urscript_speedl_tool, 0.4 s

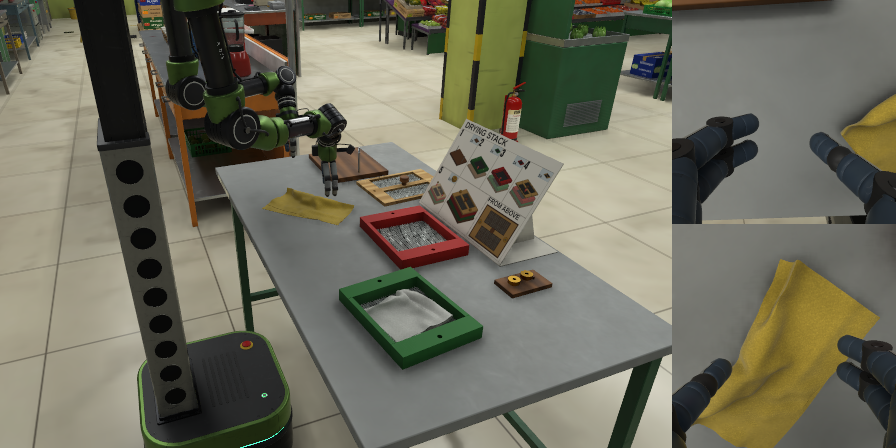R -33 664 1535, 1 100 -4, 19 -4 -98, 83, tips 0 -51 146, 12 50 147, -12 49 146. L -161 621 1748, 4 100 3, 22 2 -98, 40, tips 0 29 146, 12 -28 146, -12 -28 146. Base. Camera 746, -1 46 89, 100 1 0

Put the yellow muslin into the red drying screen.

speedl(in_tool([-0.042, -0.009, 0.002, -0.01, 0.03, -0.68]), a=5) # right
rq_move(87) # right
set_thumb([0.000, 0.000, 0.000]) # right
set_index([0.000, 0.000, 0.000]) # right
set_middle([0.000, 0.000, 0.000]) # right
speedl(in_tool([0.029, -0.093, -0.034, -0.01, -0.07, -0.71]), a=5) # left
rq_move(174) # left
set_thumb([0.000, 0.000, 0.000]) # left
set_index([0.000, 0.000, 0.000]) # left
set_middle([0.000, 0.000, 0.000]) # left
set_base([0.000, 0.000, 0.000])
